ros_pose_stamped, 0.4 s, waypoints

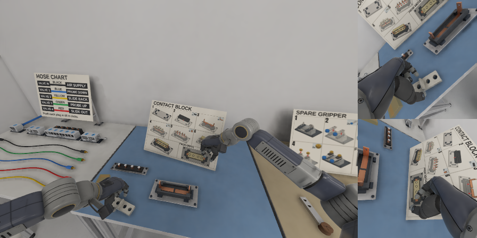R 560 -149 102, 0 0 -100, 71 71 0, 8, tips 15 30 125, 15 63 126, 7 44 74, -10 40 66, -21 39 59. L 409 217 37, 0 0 -100, -91 42 0, 28, tips 15 -17 124, 15 -75 125, 6 -43 74, -10 -40 66, -21 -39 59. Base. Camera 124 -2 573, 86 -2 -52, -3 -100 0
right_pose: {position: {x: 0.5596, y: -0.1488, z: 0.1024}, orientation: {x: -0.383, y: -0.924, z: -0.001, w: 0.000}}
right_gripper: {position: 0.0083}
right_thumb: {thumb_x: 0.0150, thumb_y: 0.0299, thumb_z: 0.1248}
right_index: {index_x: 0.0151, index_y: 0.0630, index_z: 0.1256}
right_middle: {middle_x: 0.0067, middle_y: 0.0435, middle_z: 0.0742}
right_ring: {ring_x: -0.0096, ring_y: 0.0400, ring_z: 0.0662}
right_little: {little_x: -0.0212, little_y: 0.0389, little_z: 0.0591}
left_pose: {position: {x: 0.4090, y: 0.2173, z: 0.0368}, orientation: {x: -0.540, y: 0.841, z: 0.001, w: 0.001}}
left_gripper: {position: 0.0276}
left_thumb: {thumb_x: 0.0146, thumb_y: -0.0168, thumb_z: 0.1243}
left_index: {index_x: 0.0148, index_y: -0.0754, index_z: 0.1253}
left_middle: {middle_x: 0.0064, middle_y: -0.0435, middle_z: 0.0742}
left_ring: {ring_x: -0.0097, ring_y: -0.0402, ring_z: 0.0661}
left_little: {little_x: -0.0214, little_y: -0.0389, little_z: 0.0593}
base: {forward: 0.0000, left: 0.0000, turn_left: 0.000}

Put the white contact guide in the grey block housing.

right_pose: {position: {x: 0.5595, y: -0.1488, z: 0.1025}, orientation: {x: -0.382, y: -0.924, z: -0.001, w: 0.000}}
right_gripper: {position: 0.0080}
right_thumb: {thumb_x: 0.0149, thumb_y: 0.0298, thumb_z: 0.1248}
right_index: {index_x: 0.0150, index_y: 0.0627, index_z: 0.1256}
right_middle: {middle_x: 0.0067, middle_y: 0.0436, middle_z: 0.0744}
right_ring: {ring_x: -0.0097, ring_y: 0.0400, ring_z: 0.0655}
right_little: {little_x: -0.0209, little_y: 0.0389, little_z: 0.0592}
left_pose: {position: {x: 0.4090, y: 0.2170, z: 0.0272}, orientation: {x: -0.541, y: 0.841, z: 0.001, w: 0.001}}
left_gripper: {position: 0.0179}
left_thumb: {thumb_x: 0.0147, thumb_y: -0.0232, thumb_z: 0.1243}
left_index: {index_x: 0.0149, index_y: -0.0673, index_z: 0.1253}
left_middle: {middle_x: 0.0064, middle_y: -0.0439, middle_z: 0.0735}
left_ring: {ring_x: -0.0097, ring_y: -0.0403, ring_z: 0.0662}
left_little: {little_x: -0.0208, little_y: -0.0391, little_z: 0.0592}
base: {forward: 0.0002, left: 0.0000, turn_left: 0.000}
